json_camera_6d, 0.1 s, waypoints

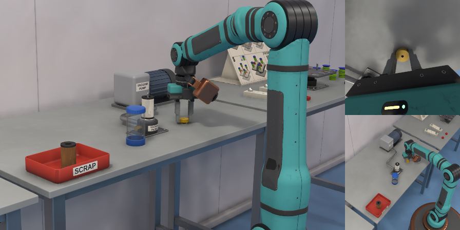R 39 12 1987, -2 97 25, 97 -4 24, 32. Camera 530, 2 -97 -25
{"arm": {"position": [0.039, 0.012, 1.987], "rotation": [-0.243, -0.247, 0.938, 0.970, -0.041, 0.240], "gripper": 0.032}}

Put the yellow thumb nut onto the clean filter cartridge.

{"arm": {"position": [0.041, -0.033, 1.975], "rotation": [-0.254, -0.252, 0.934, 0.967, -0.044, 0.251], "gripper": 0.025}}
